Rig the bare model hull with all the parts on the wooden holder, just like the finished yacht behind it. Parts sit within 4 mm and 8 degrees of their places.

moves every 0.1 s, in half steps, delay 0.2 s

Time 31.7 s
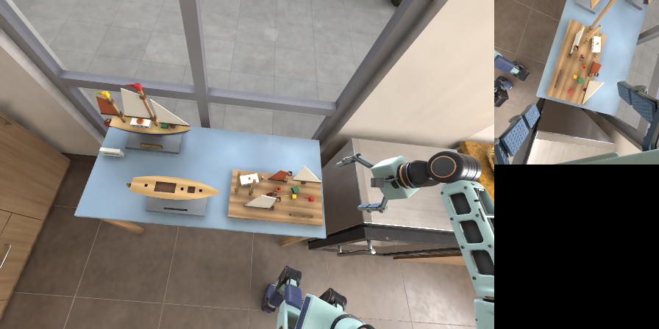C565 R595664310463591518466468588138e622614210

R511410509486542549500e542506501
R516410505488536547500e540506495
R522410500488530547500e538508493
R526412496489526543500e534508493
R527416492489522539500e531506490
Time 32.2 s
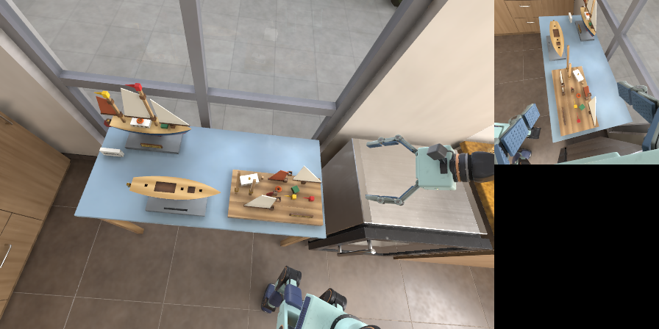C565 R599639312434570527515477596138e633616210

R527422486491518535500e529506488
R527428486492514531500e525506488
R525436486494512527500e521506490
R521448484496508522500e519504490
R519456484497506518500e515504491
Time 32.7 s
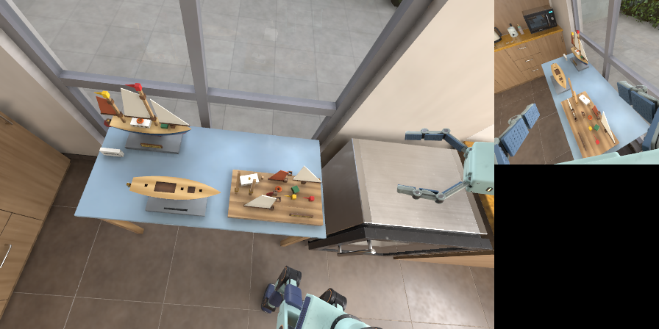C565 R607618308421550534536494593138e640618207

R515466489497504514500e511502493
R510478493499502510500e508502495
R506488496e506502498
R502496498498500502500
hold
